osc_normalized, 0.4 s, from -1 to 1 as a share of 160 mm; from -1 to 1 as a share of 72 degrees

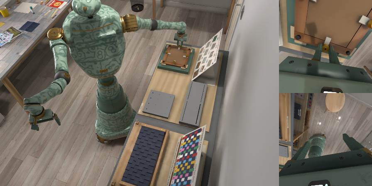R 576 -360 402, 0 1 -100, 0 -100 -1, 110. L -175 710 87, -1 0 -100, -44 -90 1, 23. Base. Camera 1355 40 1510, -61 10 -79, 24 97 -6

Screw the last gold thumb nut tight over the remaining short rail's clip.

[0.000, 0.000, 0.000, 0.000, 0.000, 0.000, -1.00, -0.001, 0.005, 0.004, 0.000, 0.002, -0.001, 0.35, 0.000, 0.000, 0.000]
